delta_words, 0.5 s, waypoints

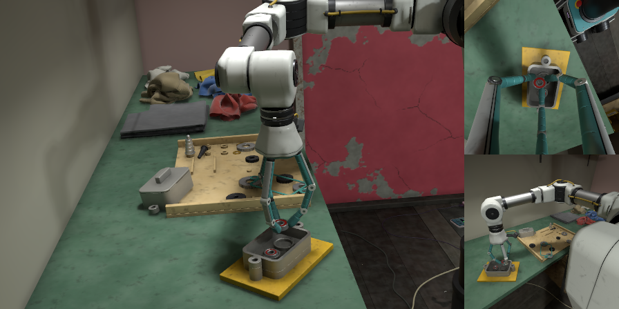R 56 532 974, 0 100 1, 47 0 -88, 25, tips 0 -21 199, 12 7 199, -19 11 199. Base. Camera 608, -3 37 93, 100 8 0

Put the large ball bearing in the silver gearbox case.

R right 1 down 12 near 10 tipaway 0 close 15t500509498i488493496m513492496 B500500500
